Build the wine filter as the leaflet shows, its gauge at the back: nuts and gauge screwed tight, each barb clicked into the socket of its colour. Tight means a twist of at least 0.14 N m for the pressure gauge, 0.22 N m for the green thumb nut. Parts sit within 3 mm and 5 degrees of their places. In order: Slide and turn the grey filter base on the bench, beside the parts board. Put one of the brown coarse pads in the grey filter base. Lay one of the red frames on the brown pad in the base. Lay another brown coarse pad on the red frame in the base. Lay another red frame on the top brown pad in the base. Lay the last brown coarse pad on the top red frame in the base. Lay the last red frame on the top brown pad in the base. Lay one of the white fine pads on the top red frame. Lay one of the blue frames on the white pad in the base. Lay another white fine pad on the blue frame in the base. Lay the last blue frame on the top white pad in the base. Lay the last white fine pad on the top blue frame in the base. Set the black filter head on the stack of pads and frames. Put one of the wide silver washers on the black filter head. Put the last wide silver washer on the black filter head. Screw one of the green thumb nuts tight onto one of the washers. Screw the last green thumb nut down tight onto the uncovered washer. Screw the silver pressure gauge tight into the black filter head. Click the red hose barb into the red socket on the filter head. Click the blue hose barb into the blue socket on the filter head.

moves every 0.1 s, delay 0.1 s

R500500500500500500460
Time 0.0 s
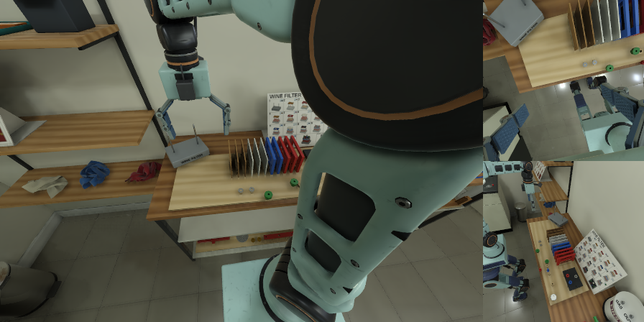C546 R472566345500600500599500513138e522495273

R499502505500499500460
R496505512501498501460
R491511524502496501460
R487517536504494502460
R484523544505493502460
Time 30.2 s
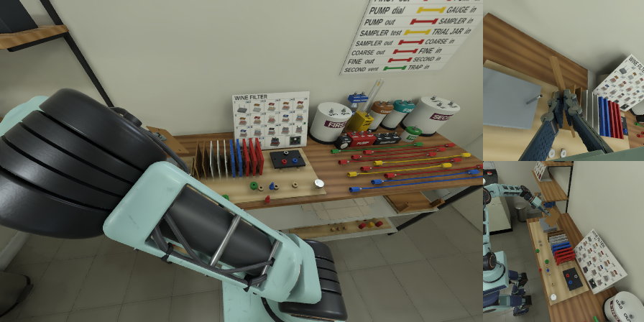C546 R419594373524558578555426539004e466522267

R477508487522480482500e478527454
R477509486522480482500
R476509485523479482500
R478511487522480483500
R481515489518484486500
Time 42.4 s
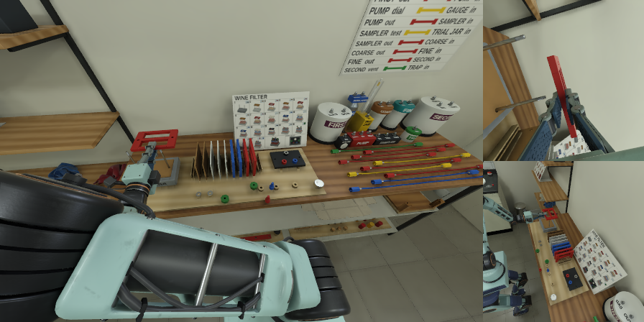C546 R410598365486498599501400498010e459529261

R466512491
R480510495
R492508498
R499505500
R500501500
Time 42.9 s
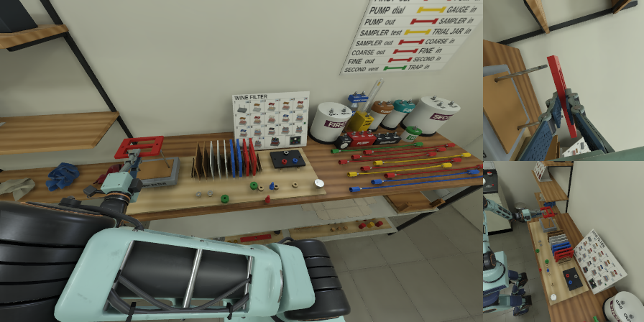C546 R400603362485498599501400498010e455536260

hold
hold
R501503500
R501506500
R501509501
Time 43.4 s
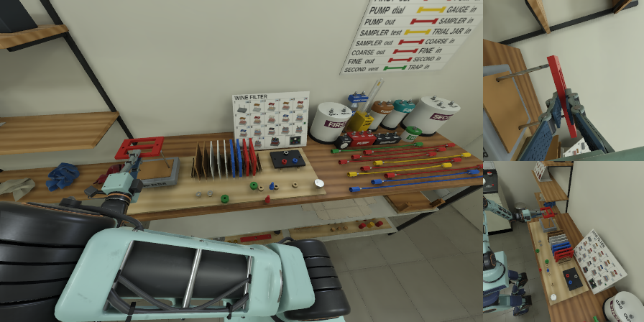C546 R400604362485498599501400498010e454537260

R500510501499500499500
R500512500
R500514500
R500513500
R500510500
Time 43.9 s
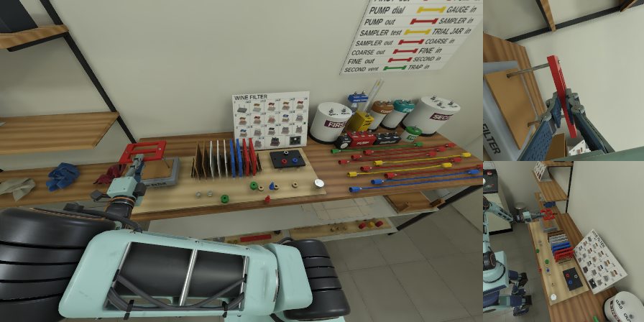C546 R400611362485499599500400499010e452541261

hold
hold
R500500500
hold
R500501500
R500504500
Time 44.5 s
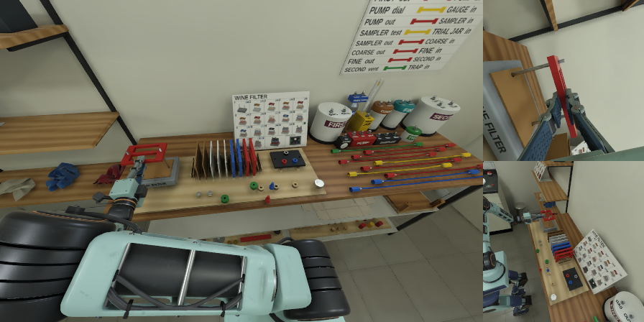C546 R400612362485499599500400499010e451542261

R500510500
R500518500
R500525500
R500529500
R501529501
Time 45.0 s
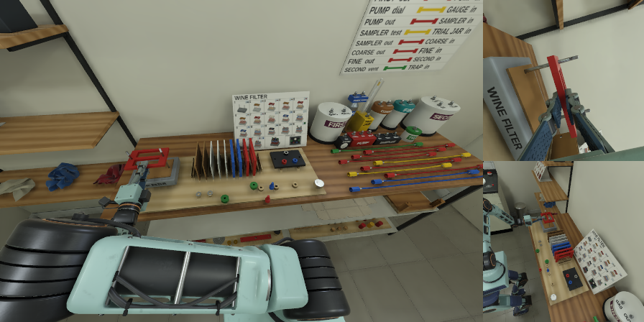C546 R400623362485499599500400499010e447550262

R501521501
R500514500500500500515
R500506500500500500513
R500502500
hold
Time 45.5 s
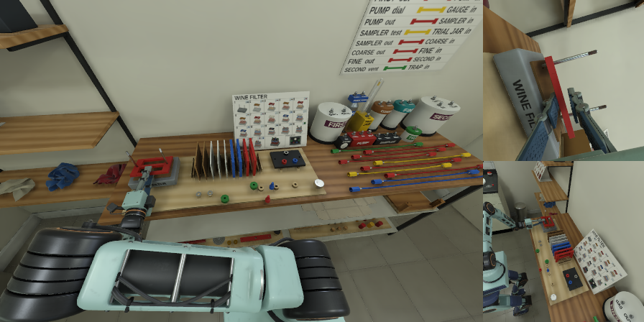C546 R400629362485498599500400498023e445556262

hold
hold
R501500496
R501500491
R502500481
R504499475499501501494
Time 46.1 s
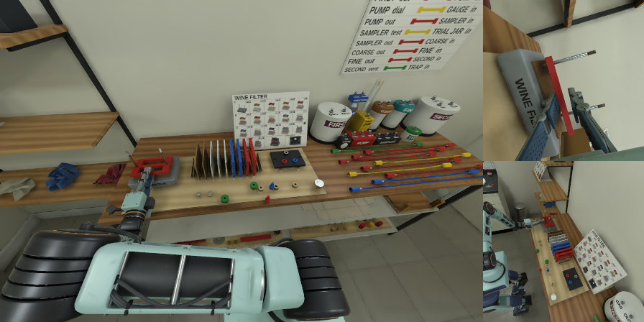C546 R400630358485499599500400499023e446555260

R508495476497503503500
R513490483493506505500
R518486497488511509500
R522484510483516513500
R525485518480519516500
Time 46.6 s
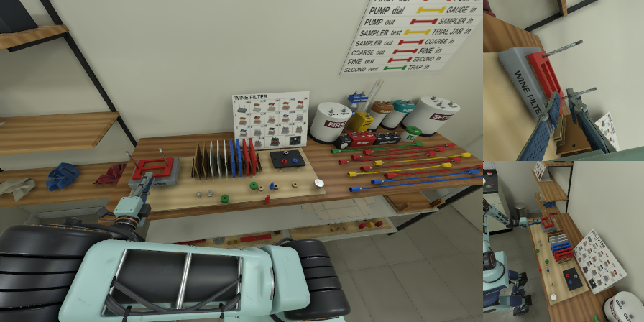C546 R408624353500515599515402515017e452540262

R526487521479520516500
R525488522478519516500
R525488522478519517500
R526488521479519516500
R525489521479520516500
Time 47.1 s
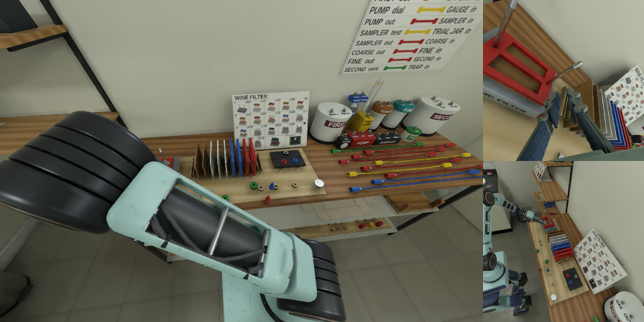C546 R423618365522556580552424538017e468522279

R525489521478520516500
R524490521479519516500
R525491521479519517500
R525492521479519517500
R525492522478519517500
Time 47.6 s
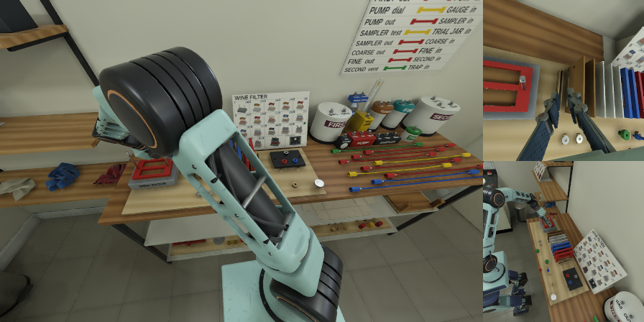C546 R436613376522588542585462536017e484515298

R524493521479519516500
R523496520480518515500
R521499517481516514500
R516500513486512511500
R510501508492508507500
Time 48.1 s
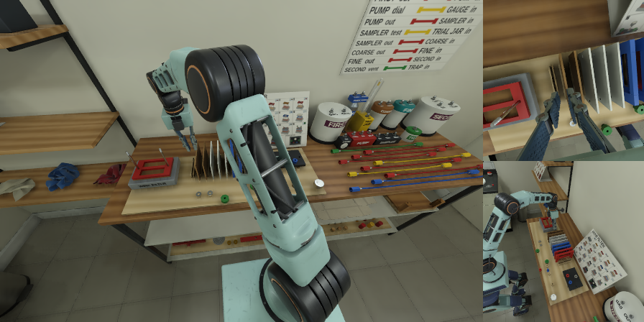C546 R448611386504600504599496514017e497519315

R504501503496504503500
hold
hold
hold
R500504500
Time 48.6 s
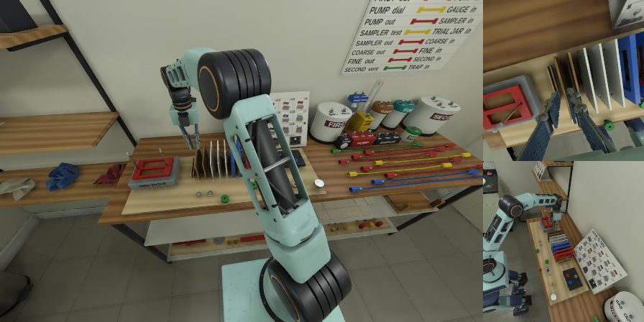C546 R449611387501600500599499511017e498520317

R500509500
R500515500
R500519500
R500521500
R501521500
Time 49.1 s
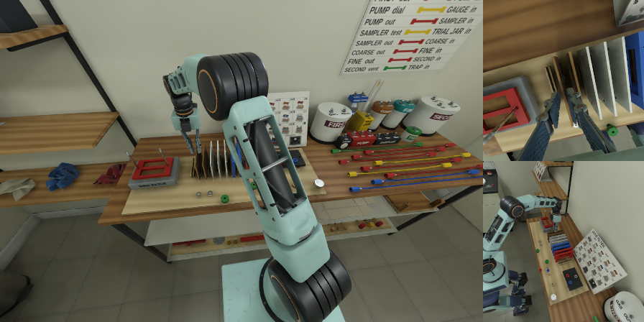C546 R449619387501600500599499511017e497522319

R500516500
R500510500
R500504500
R500501500
R500500500
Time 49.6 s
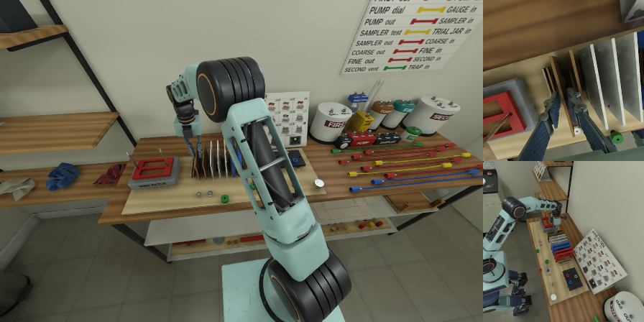C546 R449624387501600500599499511017e496523320

R500500500500500500483
hold
hold
hold
hold
hold
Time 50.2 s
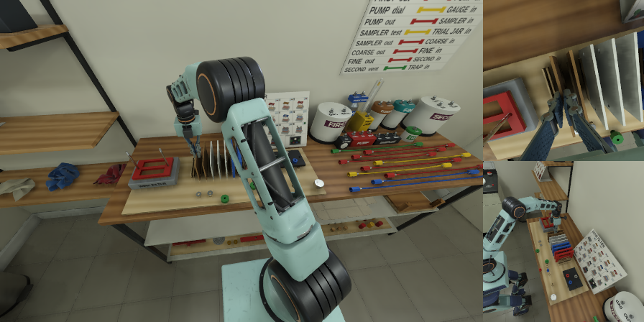C546 R449624387501600500599499511004e496523320

hold
hold
R500492500
R499484499501499500500
R496475497504497498500
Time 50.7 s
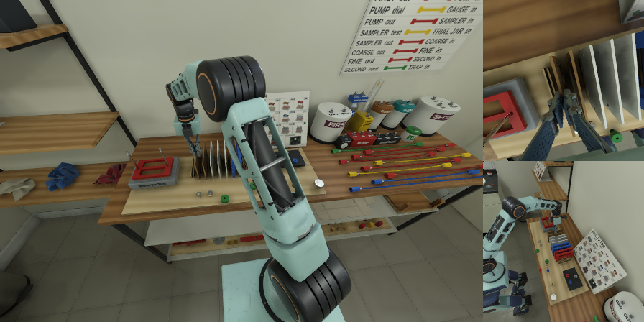C546 R449621387501600501599499512004e497522318

R491470495507494494500
R483472492513488489500
R479479489518484485500
R475483487521481483500
R473484486523480482500
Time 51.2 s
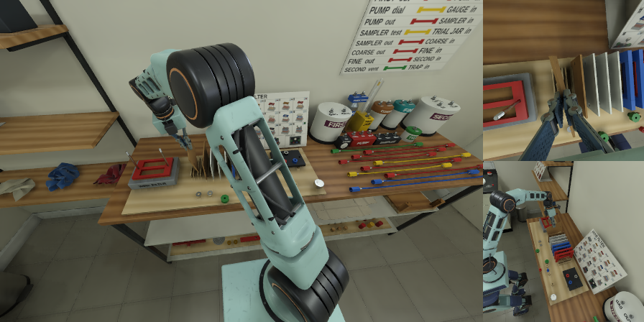C546 R440607382518594529591473531004e489516304

R472485486523479482500
R471485486523479482500
R473484487523480482500
R472485486523480482500
R471488486523479482500
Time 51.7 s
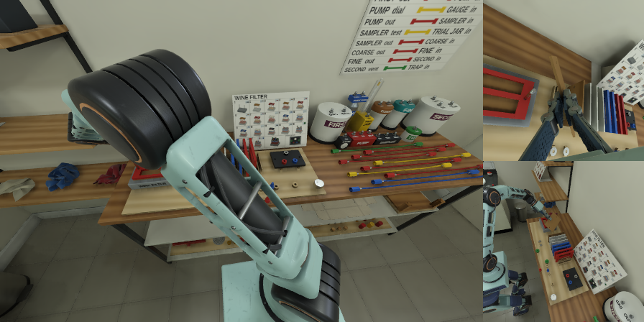C546 R425599374525564573561431540004e477516285

R471491486523479482500
R472496486523480483500
R472501486523480483500
R471505486523479482500
R472508486522480483500
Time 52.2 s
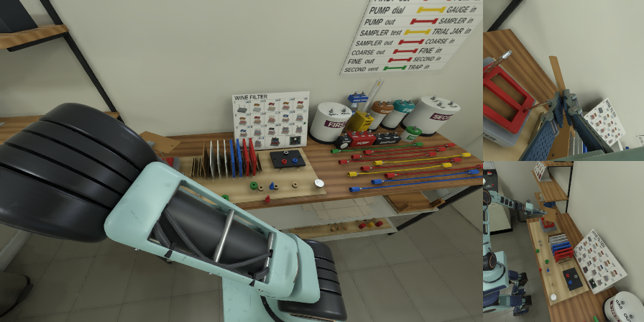C546 R408597366504520598519404519004e464524270

R476512488519483486500
R481515491514487489500
R489514494509492493500
R496510498
R499505500501499499500
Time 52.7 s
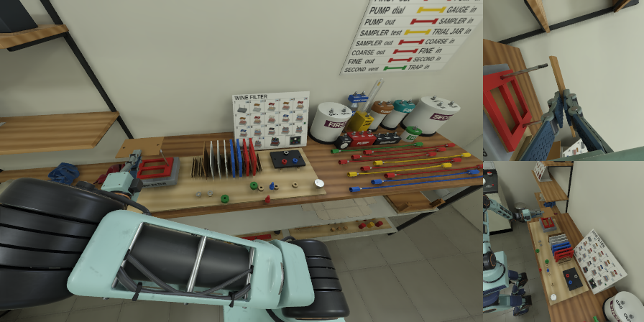C546 R400603362486498599501400498004e455535265

hold
hold
hold
R501503500
R501506500499500501500
R500508500
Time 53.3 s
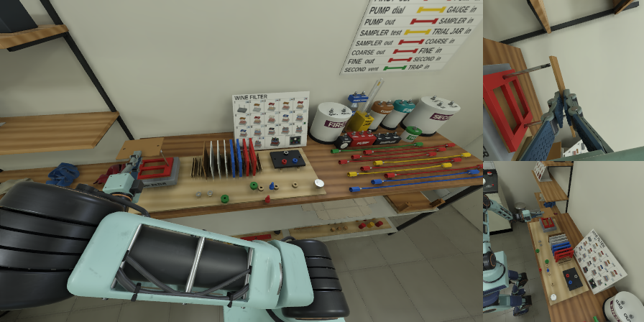C546 R400605362485498599500400498004e455536265

R500510500
R500513500
R500514500
R500512500
R500510500
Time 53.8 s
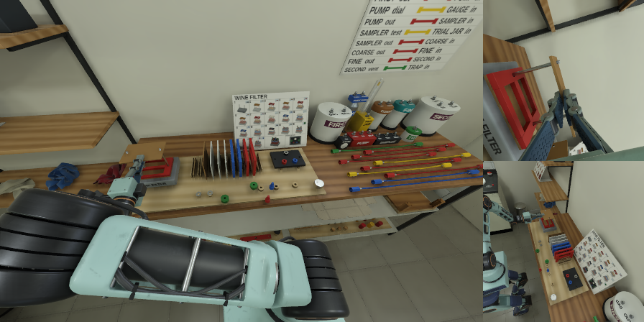C546 R400611362485498599501400499004e452541265

hold
hold
R500500500
hold
R500501500
R500507500
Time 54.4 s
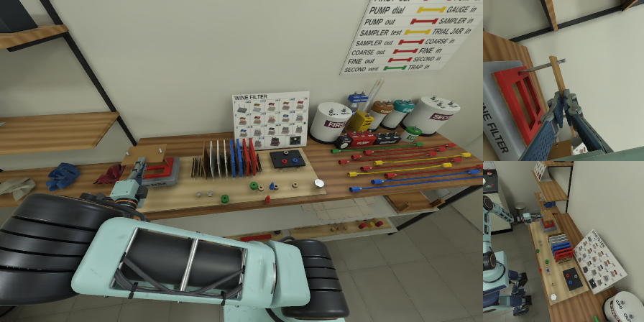C546 R400613362485499599501400499004e452542265

R500515500
R500525500
R500532501
R500528501
R500519500500500500514
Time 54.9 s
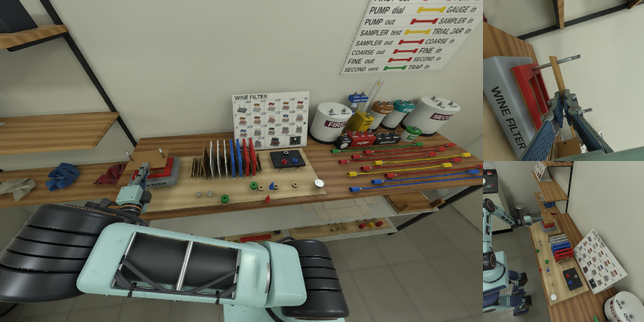C546 R400625362485498599501400498004e447552266

R501510500500500500510
hold
R500500500
hold
hold
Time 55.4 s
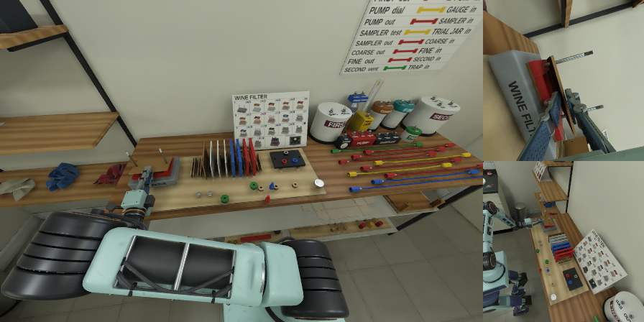C546 R400628362485498599501400498015e446554267

R500501495
R501501490
R503500480
R506499474499501500504
R514495476496503502500
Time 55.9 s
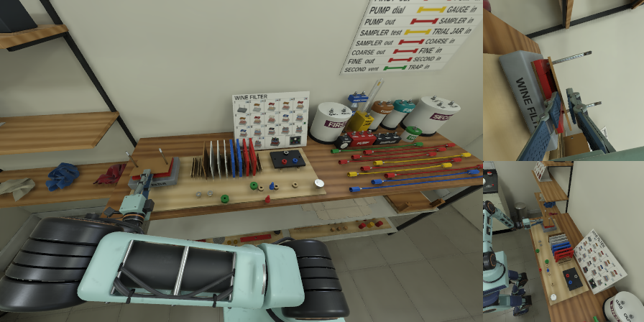C546 R401628354485499599501400499016e447552263

R524492485493507505500
R536487500489511509500
R546483513485514512500
R551480520483516514500
R553479522482518514500
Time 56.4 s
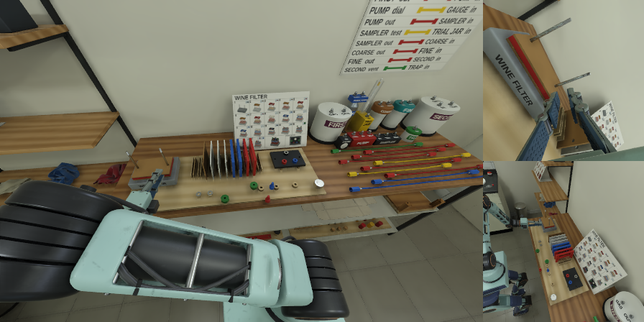C546 R422621356503520598520404519020e459531268

R553479522481518514500
R553479522481517514500
R552480522482517514500
R551481522482517514500
R552484522482517514500
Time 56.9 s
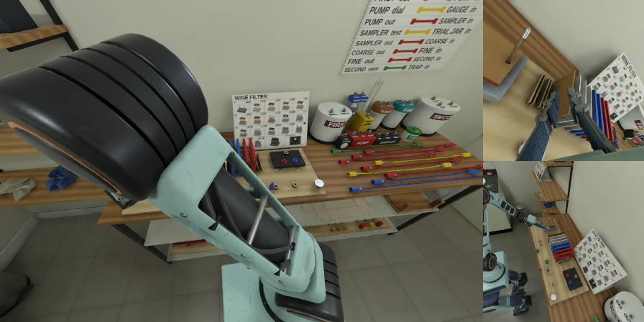C546 R450610367522556580553424538020e486508279

R554487522482517514500
R553493522481517514500
R554496523481518515500
R555500523481518515500
R555501523480517515500
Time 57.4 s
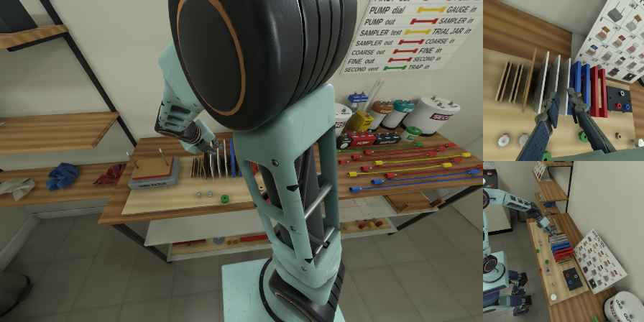C546 R481607380523585546583457537020e508500287

R553502522481517515500
R553503521481517514500
R552504521482516514500
R547505520483515513500
R536504515487511510500
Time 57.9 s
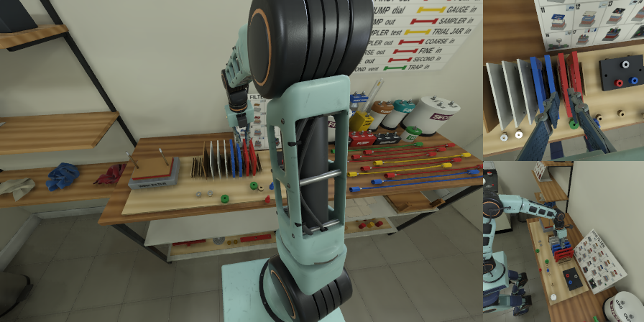C546 R509609391507599508598492517020e518506306

R522503509492507506500
R510501503497504503500
R503501501
hold
hold
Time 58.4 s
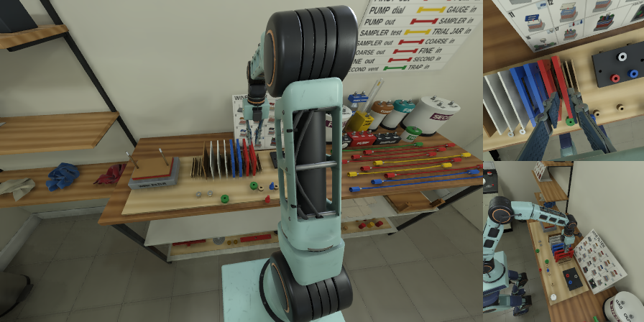C546 R515609394501600500599499511020e521509312

R500504500
R500509500
R500516500
R500521500
R500523500
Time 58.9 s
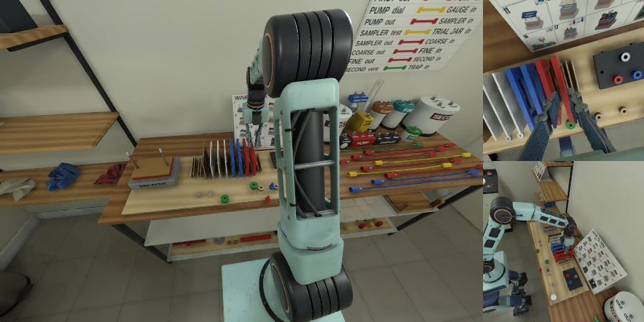C546 R515616394501600500599499511020e520510313

R500522500
R501517500
R501512500
hold
hold
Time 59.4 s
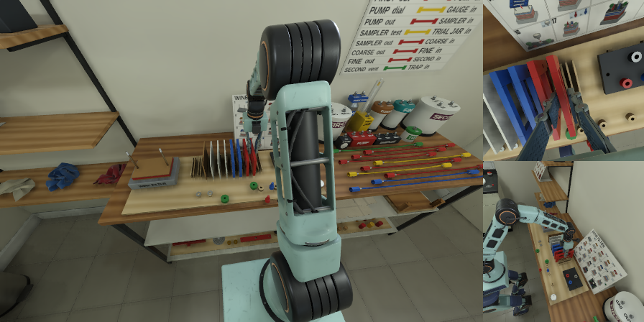C546 R515624394501600501599499511020e520512316

R500500500
R500500500499500500480
hold
hold
hold
hold
